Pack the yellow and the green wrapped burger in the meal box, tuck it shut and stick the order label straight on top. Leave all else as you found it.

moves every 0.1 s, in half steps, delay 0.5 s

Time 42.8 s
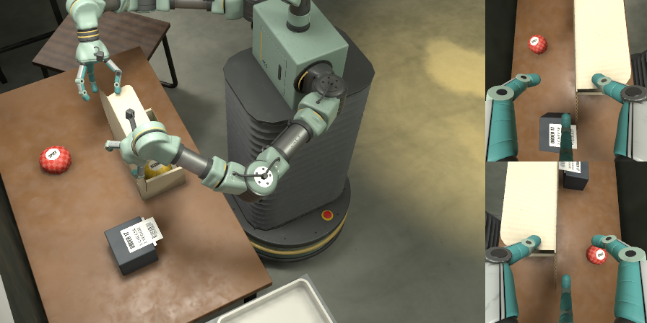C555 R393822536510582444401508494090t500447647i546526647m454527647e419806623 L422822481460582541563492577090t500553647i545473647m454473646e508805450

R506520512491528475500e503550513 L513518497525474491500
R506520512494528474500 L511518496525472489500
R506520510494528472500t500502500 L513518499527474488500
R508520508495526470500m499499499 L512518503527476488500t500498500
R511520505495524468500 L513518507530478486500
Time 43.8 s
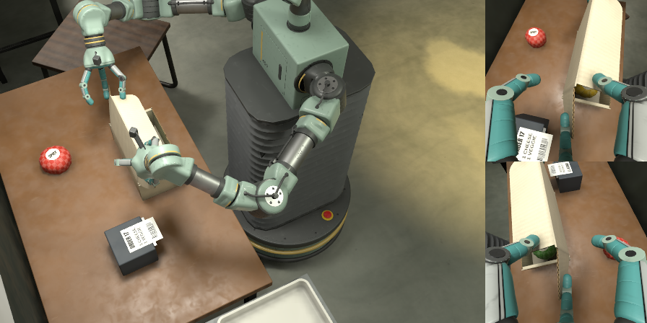C555 R396831540515574435406532514090t500446646i546526647m456527647e420821630 L426831481456574550543468585090t500554647i545473647m456472646e515820446

R535516475503508470500t500503500 L501514541523492483500
R533510475509504479500m496498501 L501510541512496482500m496503501
R527506480511502486500t500503500 L500504533506500485500
Rm498497500 Lm499503500
Rm500497500
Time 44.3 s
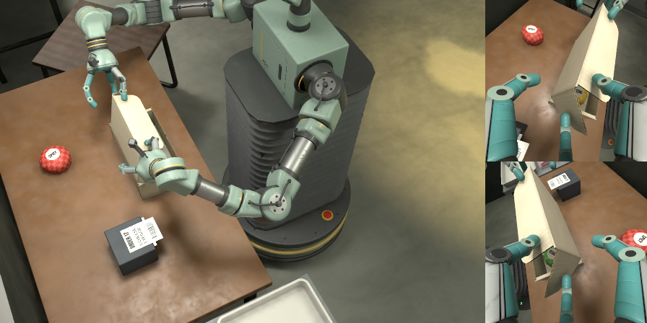C555 R399835539524565428420555524090t500446647i546526647m455527646e421830632 L428835484455565561527445579089t500553646i545473647m455473646e517828446

Lm501503500
Rm501497500 Lm501503500
Rm502497500 Lt500500501m502503499
R507502497500500500500 L503500505498500500500
R519508498501498502500m503497500 L511506513496504499500m503503499e495510505
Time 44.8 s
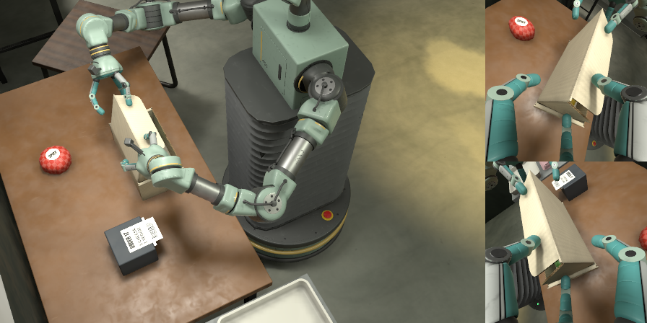C555 R404837536530565430428564528091t500448646i546526647m451527647e422832629 L428837490460565565519436575091t500552646i545473647m451473647e515830448

R531516501503496505500m503497500 L520514521494506501500
R539526507505496503500t500501501m503497500 L529522523494504499500t500499500m503502500
R542532514508498502500m503497500 L538528523495502495500
R540536522510500500500 L541532516494500492500
R535536527510500502500t500502500m502498500 L540534512493502494500
R525534524506494508500 L534532506489508502500
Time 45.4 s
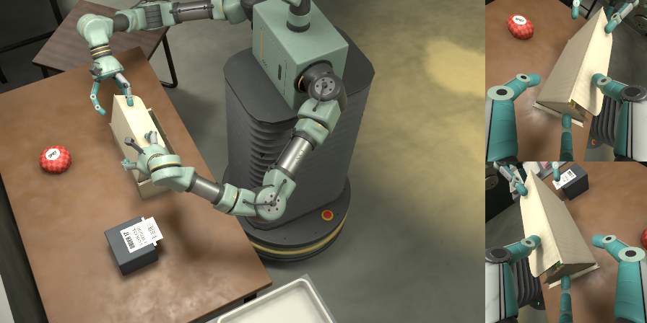C555 R406837536530565430427563527090t500448646i546526647m452527647e422832629 L429837491461566565520437575091t500553647i545473647m453474646e514830448

R516532520501488515500m501499500 L526530502488514509500t500498499m500500501
R509528514497482522500t500504500m500501500 L517526498484518517500m499499500
R504524509494480527500t500505499m499502500 L511522496483520521500m499498500
R501522506493478529500 L507520497480522522500
R500524508495478530500 L505522497480524522500t500497500
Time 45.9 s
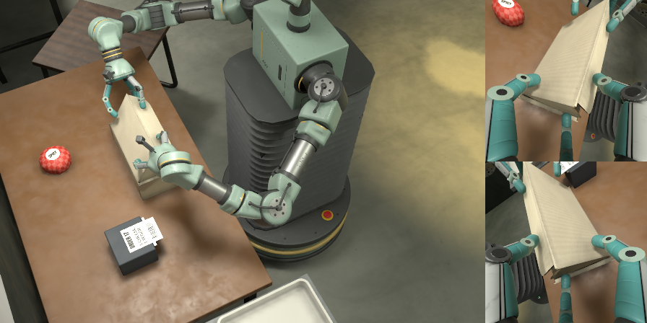C555 R412843539531569434426561529090t500446647i546526647m455525647e423836633 L436843494464569563519440577090t500554647i545473647m455475646e518834446

R500526508495478530500m499501500 L507524497478524522500
R500528510497478532500t500505500e506512510 L507528496478522522500
R500530508495478532500 L507528496478522522500
R498528508495478530500i498501500 L505526497478522522500
R499524504496476528500 L502522499479524520500i498500500
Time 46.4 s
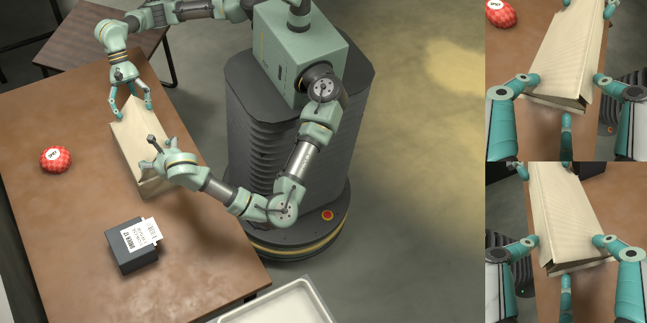C555 R415849542527572436414548517090t500446646i547526646m455526647e424838637 L439849494464572559537453580091t500554646i546473647m454474646e523836445

R499520504498476526500i497501501 L502518500481524518500
R505518505499478520500i496500501 L505516503485522513500i498501500
R509516506501484513500 L511514507490516506500i498501500
R516516510504498499500 L519514508499504496500i498502500
R522516511507510487500i495497501 L522514511507490487500
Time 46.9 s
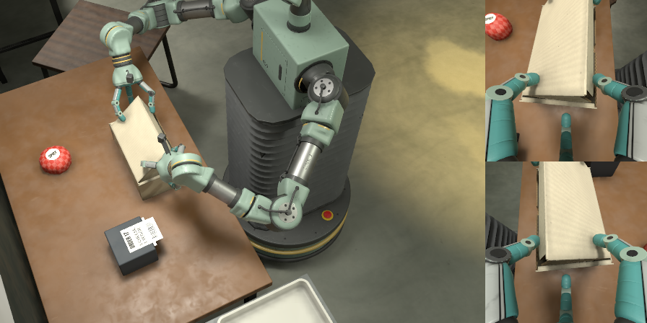C555 R414855544521575437404528500091t500447646i548527646m454526647e425839640 L440855493461575554556473578091t500553646i547473646m454474646e526837444

R527518508509520478500t500502501 L523514518513480480500t500498501i497504501
R528518504510524474500i493495500 L520514521514476477500t500499501i495505501
R526518502510526474500i492494500 L515514522514474477500t500501500i494505501
R523516499510526476500t500499500i491494500 L511514521513476478500
R519514498509522479500i490494500 L508514516512478482500t500502499i493505500
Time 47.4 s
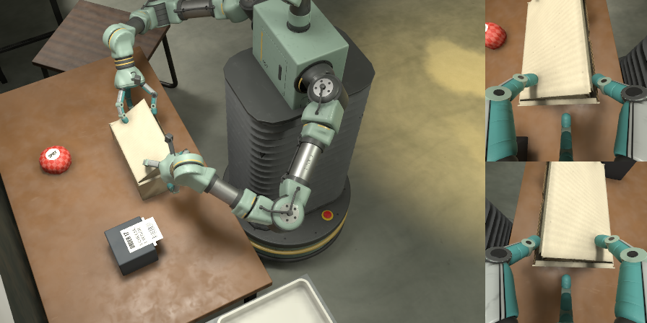C555 R415858545520576439402518490092t500448646i549530647m454526647e426839642 L442858493462576552565482573092t500552646i548471646m454474646e527837443

R515512497508518483500t500499499i489495500 L505510514509484486500t500501500
Rt500498500i490497500 L503506507506490491500i493502500
R506506499504506493500t500498500i491499500
Rt500499500 Li494500500
Ri490500500 Li493499500
